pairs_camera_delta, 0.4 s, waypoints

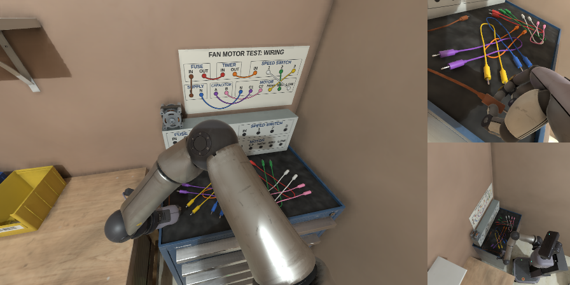R -148 243 559, -16 44 89, 96 -14 24, 2, tips 15 27 90, 16 46 92, 5 38 53, -9 36 47. Base. Head -32 37. Camera 1530, 0 -79 -61

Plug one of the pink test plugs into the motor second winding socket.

position x=+14 y=+43 z=+5 rotation rx=-0.1 ry=+12.5 rz=+6.9 grip=-2 thumb thumb_x=+1 thumb_y=+13 thumb_z=-7 index index_x=+3 index_y=-12 index_z=-9 middle middle_x=+0 middle_y=+0 middle_z=+0 ring ring_x=+0 ring_y=+0 ring_z=+0 | base forward=+0 left=+0 turn_left=+0.0
